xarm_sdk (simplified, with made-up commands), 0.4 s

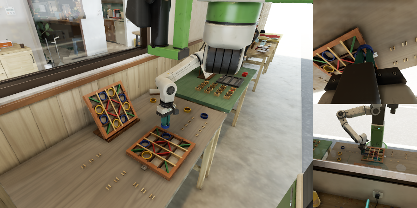R 583 -82 68, 0 0 -100, -25 -97 0, 11. Base. Camera 175 571 650, 51 -70 -51, -80 -60 2
arm.set_servo_cartesian([583.3, -81.7, 67.8, 180.0, -0.2, -14.3])
arm.set_gripper_position(102)
base.move(0.0, 0.0, 0.0)

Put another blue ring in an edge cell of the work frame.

arm.set_servo_cartesian([498.8, -29.5, 66.6, 180.0, 0.0, -14.4])
arm.set_gripper_position(127)
